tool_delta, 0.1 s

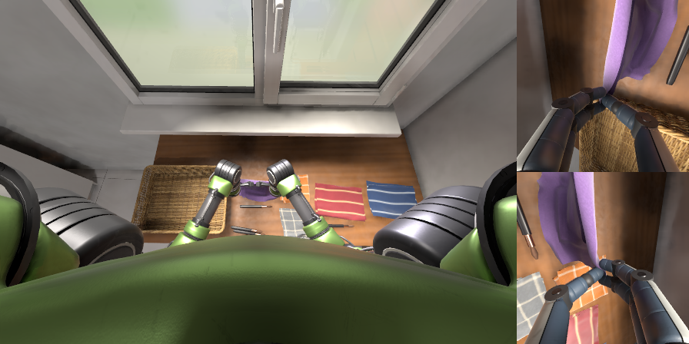R 76 857 289, 0 87 49, 0 -49 87, 0, tips 0 -8 144, 12 3 147, -12 -1 144. L -105 856 289, 0 87 49, 0 49 -87, 0, tips 0 7 146, 12 -4 146, -12 -2 147. Base. Head 0 69. Camera 1016, 0 93 36, 100 0 0

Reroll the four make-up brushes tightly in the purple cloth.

R500509530499500500500t500520489i500483491m500488494 L500491530501500500500t500476487i500517491m500518491
